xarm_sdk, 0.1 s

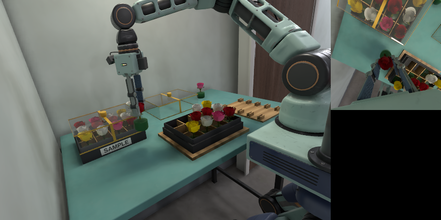R 387 351 169, -1 1 -100, 71 -71 -1, 38. Base. Camera -174 558 371, 82 -45 -35, -52 -84 -12
arm.set_servo_cartesian([387.4, 350.6, 169.1, -179.2, -0.3, 45.0])
arm.set_gripper_position(233)
base.move(0.0, 0.0, 0.0)

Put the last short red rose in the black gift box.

arm.set_servo_cartesian([388.4, 296.7, 176.1, -179.2, 0.3, 45.0])
arm.set_gripper_position(231)
base.move(-0.2, -0.1, 0.0)
